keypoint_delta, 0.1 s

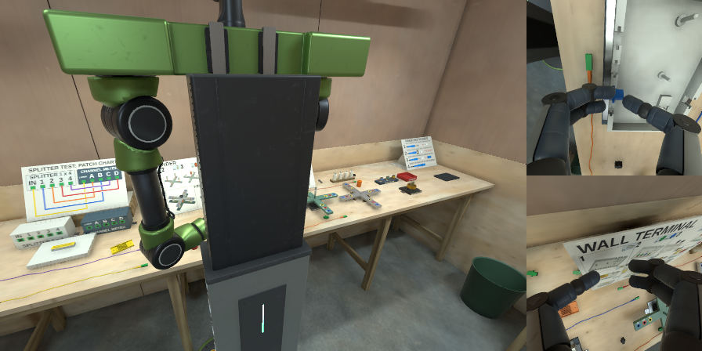R -8 459 1319, 21 88 43, 94 -31 17, 35, tips 0 -27 129, 12 26 130, -12 26 130. L -99 681 840, -1 100 2, -34 -2 94, 14, tips 0 19 129, 12 -7 129, -12 -18 130. Base. Camera 1543, 1 42 91, 100 -1 0

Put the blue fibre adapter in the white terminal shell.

R500500500496502500504499501t500500501i500500501m500500501 L500500500501501495498500504t500497500i500502501m500502500 B500500500
